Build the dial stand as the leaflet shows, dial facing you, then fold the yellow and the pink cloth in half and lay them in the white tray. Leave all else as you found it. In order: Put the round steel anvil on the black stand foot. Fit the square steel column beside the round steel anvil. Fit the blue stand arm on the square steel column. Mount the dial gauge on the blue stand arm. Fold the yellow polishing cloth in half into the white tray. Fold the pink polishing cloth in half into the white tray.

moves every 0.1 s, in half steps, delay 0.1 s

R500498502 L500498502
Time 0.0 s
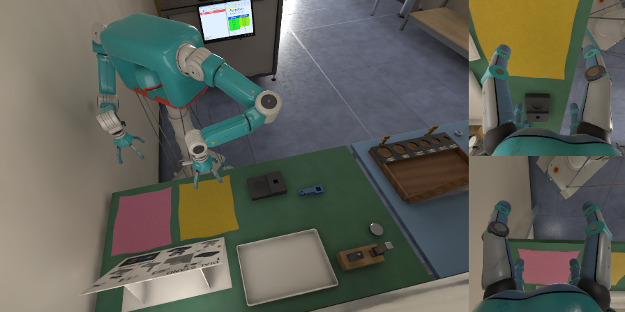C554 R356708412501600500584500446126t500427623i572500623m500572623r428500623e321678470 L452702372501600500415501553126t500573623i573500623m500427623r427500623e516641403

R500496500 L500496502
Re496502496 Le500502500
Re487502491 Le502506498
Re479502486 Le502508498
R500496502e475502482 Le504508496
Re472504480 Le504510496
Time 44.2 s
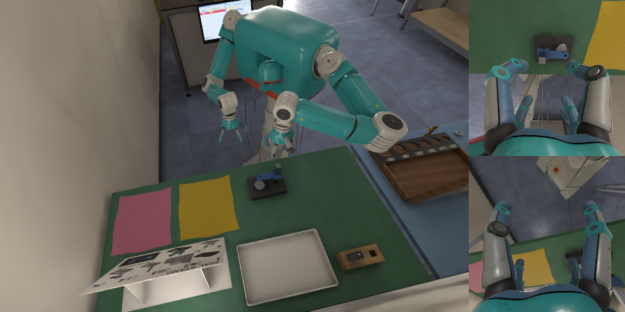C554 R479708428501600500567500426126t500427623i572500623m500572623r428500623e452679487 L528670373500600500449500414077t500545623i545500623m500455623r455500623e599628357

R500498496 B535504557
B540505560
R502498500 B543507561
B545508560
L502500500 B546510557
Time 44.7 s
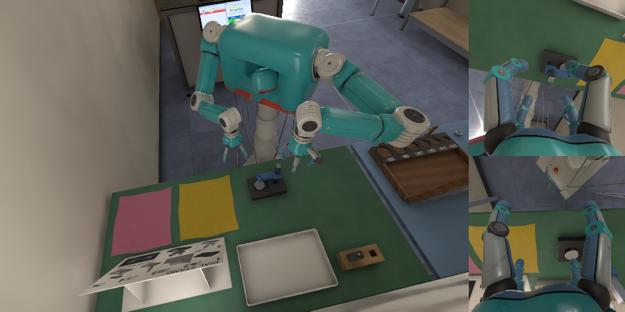C554 R483708399501600501585500447126t500427623i572500623m500572623r428500623e441679448 L545670360500600500473500404077t500545623i545500623m500455623r455500623e618628363

B545512553
B543513548
B540515542
B535516534
B529518524
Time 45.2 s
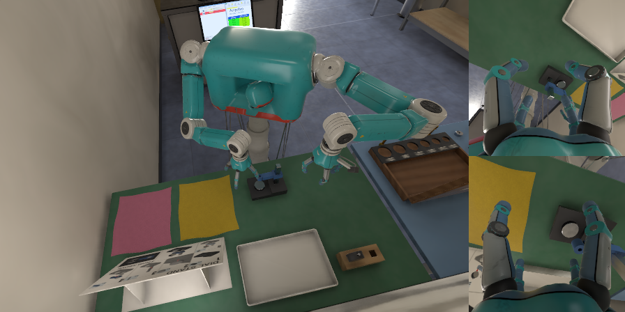C554 R491708370500600501596500470126t500427623i572500623m500572623r428500623e438679408 L561670348500600500499500400077t500545623i545500623m500455623r455500623e631628370

L500496502 B522519513
B514520501
B505521488
L500496506500500500500
R498496504
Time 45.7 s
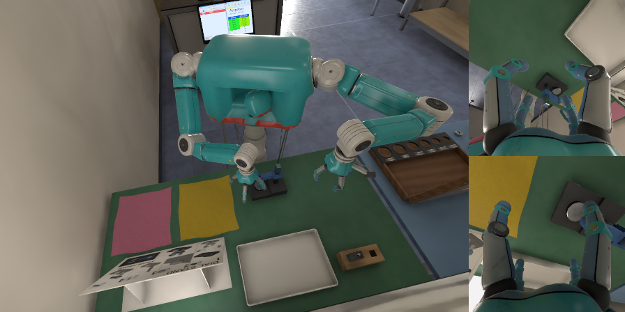C554 R494708360500600501597500476126t500427623i572500623m500572623r428500623e437679399 L565670343500600500505500400077t500545623i545500623m500455623r455500623e631628368

hold
hold
hold
hold
R488488505500498500500e481492493 L504502496500490500500t500499500i498500500m500502500r502500500 B500500500
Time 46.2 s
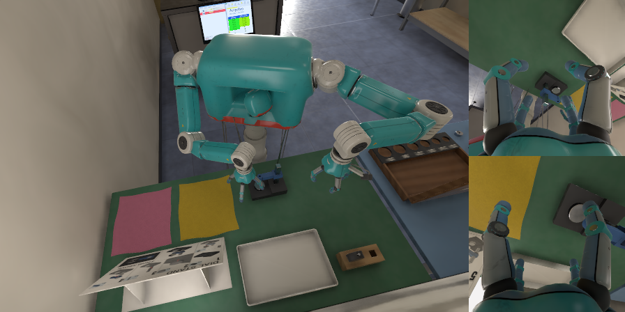C554 R493708360500600501597500476126t500427623i572500623m500572623r428500623e437679399 L564670342500600500505500400077t500545623i545500623m500455623r455500623e631629367

R473476510500496500500e459482485 L509508487500480500500t500489499i484500498m500516498r516500498
R453462514500492500500e434470481 L512516473500466500500t500497500i497500500m500503500r503500500
R440448523500488500500e418458478 L520518472500454500500t500488498i483500497m500517497r517500497
R432440527500486500500e412448482 L524520470500446500500t500502500i504500501m500496501r496500501
R426438524500486500500e409440487 L523524462500444500500
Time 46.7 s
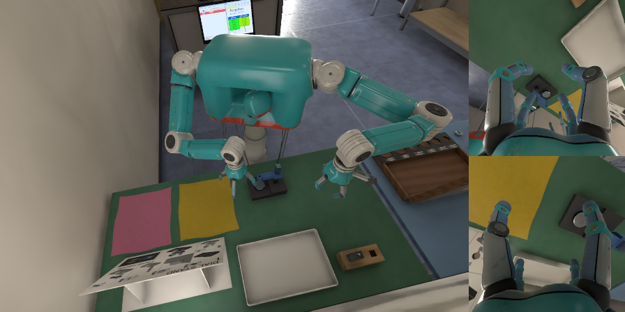C554 R481699364500600500598500482126t500427623i572500623m500572623r428500623e419670394 L567674336500600501533501406056t500536622i533500622m500467622r467500622e632630368

R423438522500484500500e405428491 L523526458500442500500i508500501
R422438524500484500500e404416497 L523526460500442500500
R422434528500486500500e404406507 L523524462500444500500r498500500
R422436530502488502500e409398517 L521524462500444500500
R422438526502486502500e410394531 L521524460500444500500
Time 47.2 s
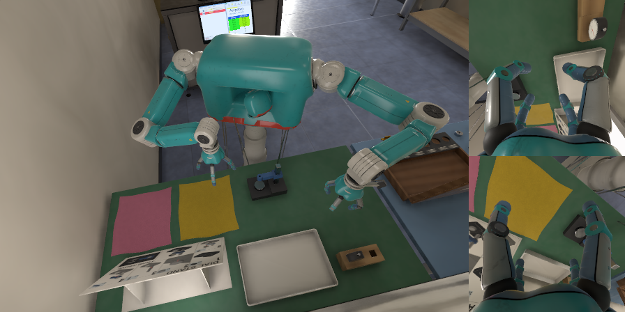C554 R460682370500600499600500496126t500427623i572500623m500572623r428500623e393646395 L574682325500600501578501437067t500540623i540500623m500460623r460500623e631633369

R422440524500486500500e417390544 L521526458500444500500
R424444526500488500500e426410556 L519526458498444500500
R430452525502488500500e442444558 L521524460498442500500
R445474518502490500500 L523524462500442500500
R465496511500494500500 L523526460500444500500
